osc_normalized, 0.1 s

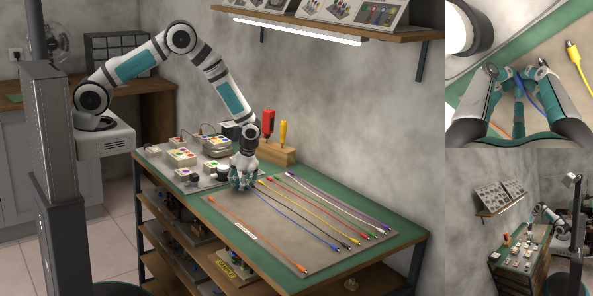R 547 -197 24, -1 18 -98, 6 -98 -18, 22, tips 0 -21 146, 16 -5 147, 10 15 146, -10 14 147, -17 -6 147. Base. Camera -353 -1459 817, 50 78 -38, 85 -53 2

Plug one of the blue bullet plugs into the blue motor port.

[-0.002, 0.006, -0.001, 0.000, 0.000, 0.000, 0.77, 0.000, 0.000, 0.000, -0.007, 0.002, 0.000, 0.000, 0.000, 0.000, -0.016, 0.015, 0.001, 0.012, 0.002, 0.000, 0.000, 0.000, 0.000]
